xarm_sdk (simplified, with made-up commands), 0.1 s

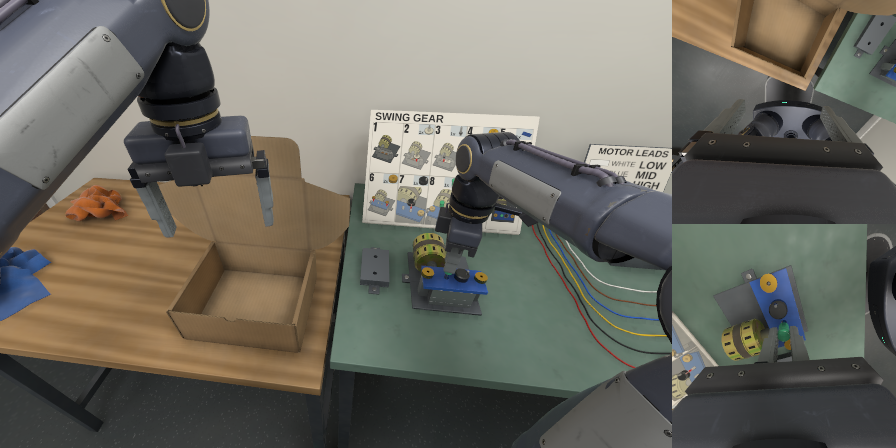R 410 -306 108, 0 0 -100, -86 51 0, 16. L 369 78 300, 0 0 -100, 0 -100 0, 110. Base. Camera 56 -16 535, 76 -14 -64, -18 -98 0
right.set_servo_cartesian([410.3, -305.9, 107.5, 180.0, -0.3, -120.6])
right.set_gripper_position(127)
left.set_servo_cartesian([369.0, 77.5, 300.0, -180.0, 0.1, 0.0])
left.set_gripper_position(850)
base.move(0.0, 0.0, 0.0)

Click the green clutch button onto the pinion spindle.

right.set_servo_cartesian([409.3, -306.0, 101.7, 180.0, -0.3, -120.6])
right.set_gripper_position(3)
left.set_servo_cartesian([369.2, 77.5, 299.9, -180.0, 0.0, 0.0])
